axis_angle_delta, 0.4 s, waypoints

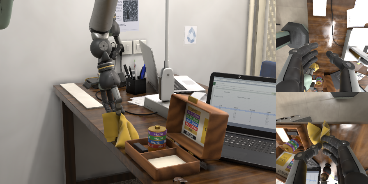R 461 -39 101, 16 -30 -94, -10 94 -32, 0, tips 0 -8 144, 23 7 146, 0 9 147, -23 7 146. L 501 239 254, 0 1 -100, 100 10 0, 22, tips 0 21 145, 23 -19 147, 0 -19 146, -23 -19 146. Base. Camera 113 -1430 529, 28 93 -24, 96 -29 0

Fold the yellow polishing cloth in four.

right position: -0.7 3.8 -3.0; rotation: -0.13 0.99 -0.06 0.6; gripper: 0.0; thumb: 0.0 0.1 -0.1; index: 0.0 0.0 0.0; middle: 0.0 -0.2 0.0; ring: 0.0 0.1 -0.1
left position: 0.0 0.0 0.0; gripper: 2.2; thumb: 0.0 0.0 0.0; index: 0.0 0.0 0.0; middle: 0.0 -0.1 0.0; ring: 0.0 0.0 0.0
base: 0.0 0.0 0.0
